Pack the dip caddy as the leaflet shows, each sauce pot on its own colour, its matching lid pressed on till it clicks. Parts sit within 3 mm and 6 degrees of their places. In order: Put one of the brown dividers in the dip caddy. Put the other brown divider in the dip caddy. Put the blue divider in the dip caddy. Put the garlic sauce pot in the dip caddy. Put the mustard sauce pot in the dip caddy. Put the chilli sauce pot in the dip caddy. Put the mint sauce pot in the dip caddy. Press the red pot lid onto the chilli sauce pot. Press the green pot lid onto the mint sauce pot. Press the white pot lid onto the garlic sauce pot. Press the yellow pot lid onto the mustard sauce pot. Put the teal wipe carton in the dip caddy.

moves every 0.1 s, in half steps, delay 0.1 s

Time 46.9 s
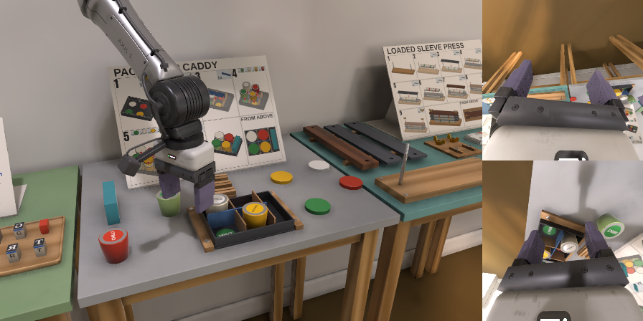C525 R474585389500600500415500553071e434480428 L612546331500600500400500498094e656503400

R391498469500440500500
R408498475500450500500
R433500481500464500500
R458504490501476502500
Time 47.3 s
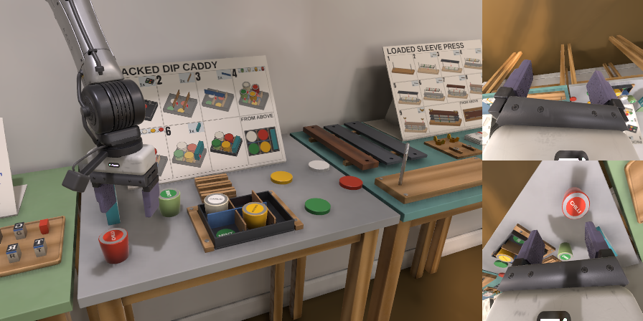C525 R451585383500600500401500514071e428470421 L612546331500600500400500498094e656503400

R481508495501488502500
R495510498500496500500
R500510500
R498508501
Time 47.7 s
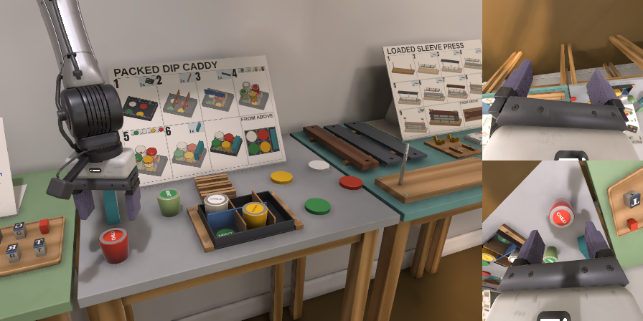C525 R446586381499600500400499503071e428470419 L612546331500600500400500498094e656503400

R500506500
hold
hold
hold
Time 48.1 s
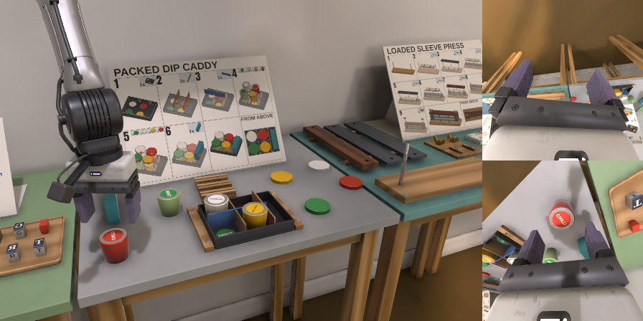C525 R446588381499600500400499503071e428471419 L612546331500600500400500498094e656503400

R500510500
R501522502
R503536501
R502542499499498498500
R502540499
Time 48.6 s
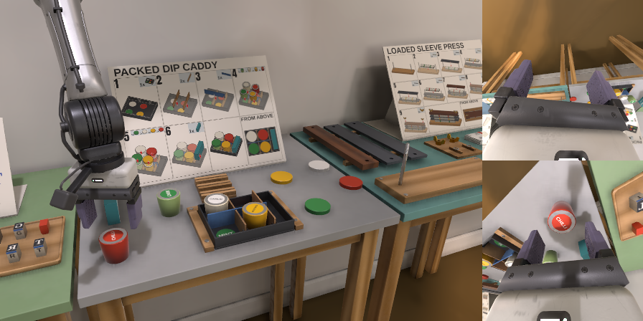C525 R446592381499600500400499503071e430474418 L612546331500600500400500498094e656503400

R500528500500500500460
R500514500501500502460
R497504499500500500460
R498500501500500500500
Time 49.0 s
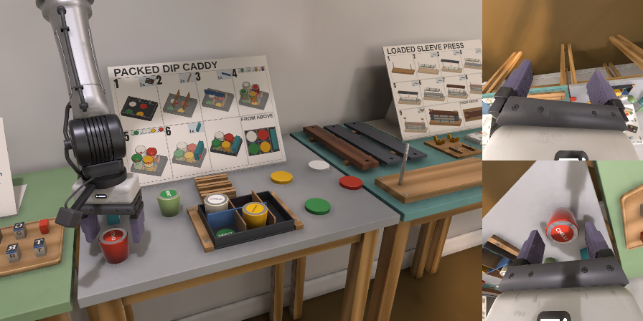C525 R446598381500600500400500502071e434479417 L612546331500600500400500498094e656503400

R498500501500500500460
R500500500500500500460
R502500499500500500460
R500500500500500500490
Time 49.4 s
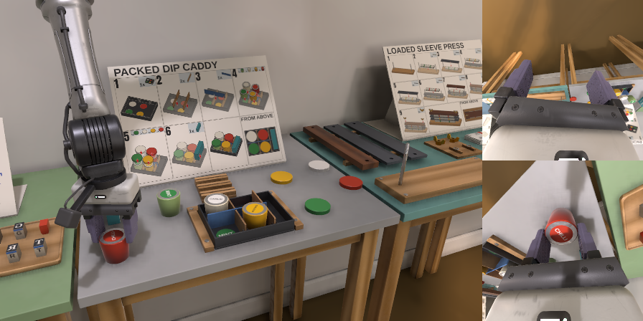C525 R446598381500600500400500502048e434479417 L612546331500600500400500498094e656503400

R500498500500500500490
R500488500500500500490
R503472501
R511444506500502500500
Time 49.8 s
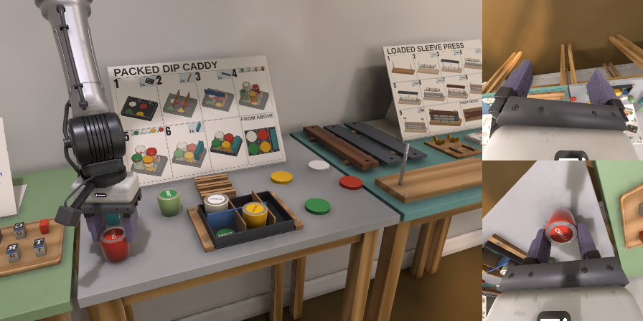C525 R446596381500600500400500502048e434478417 L612546331500600500400500498094e656503400

R526426515500506500500
R556434534500512500500e471462534
R588458551502518499500e490490542
R609482564502520499500
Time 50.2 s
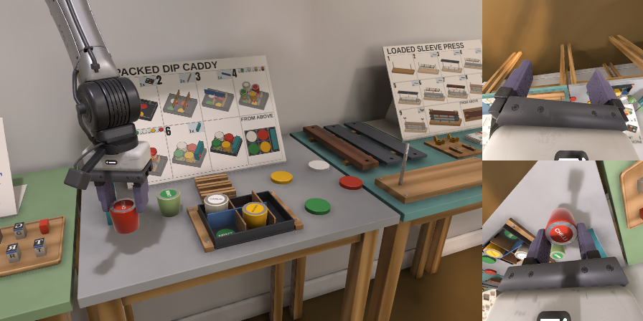C525 R454583386500600500400500508048e427470421 L612546331500600500400500498094e656503400

R613494564500522500500
R613500564499522498500
R613500564499522498500
R613500564500522500500
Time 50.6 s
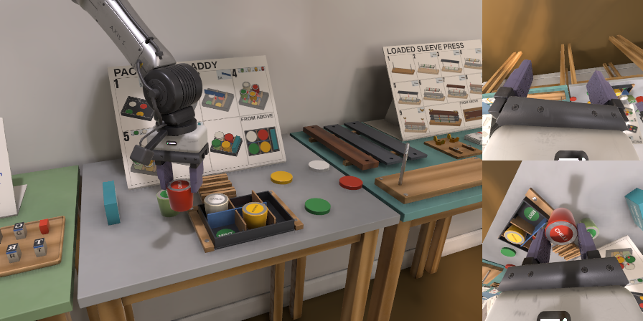C525 R477582399500600500403500523048e430475430 L612546331500600500400500498094e656503400

R610500563500522500500
R599502557500520500500
R582504547500516500500
R550514530500510500500
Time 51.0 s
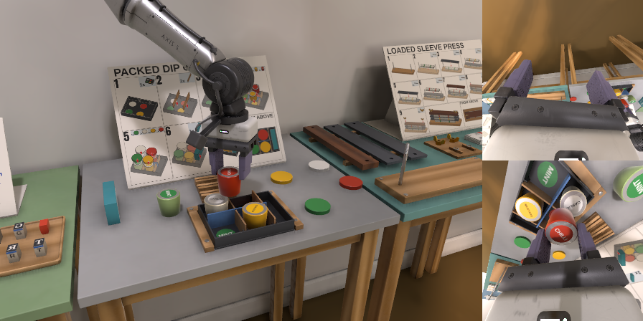C525 R498582412500600500407500537048e439485439 L612546331500600500400500498094e656503400

R524522516
R507520506500502500500
R503512501
R500508500
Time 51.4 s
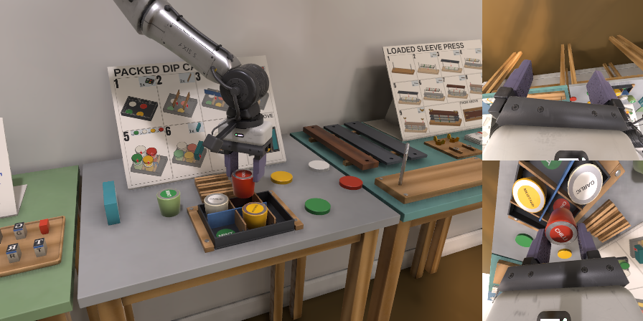C525 R504586415500600500409500541048e444490442 L612546331500600500400500498094e656503400

R499506498
hold
hold
hold
R500514500
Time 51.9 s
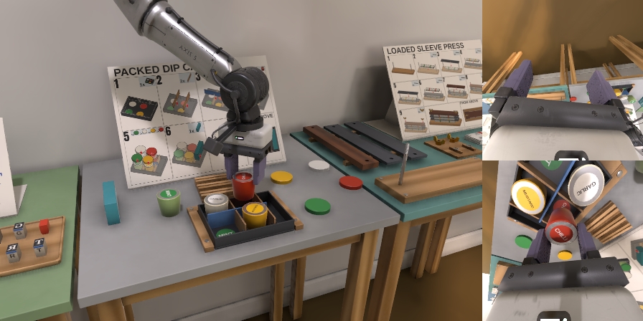C525 R503587415500600500409500541048e445490442 L612546331500600500400500498094e656503400

R500530500
R502540499
R502540499
R500534500e520516502
